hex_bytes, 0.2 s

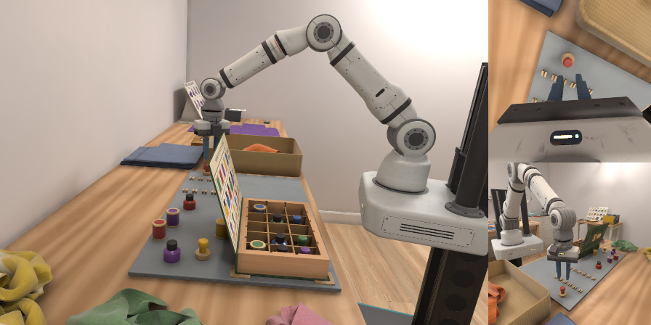R -92 313 1105, 1 100 -1, 88 0 48, 24. Camera 402, 2 29 96, 100 -7 0

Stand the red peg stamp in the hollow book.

8E17E7834800800800C8F
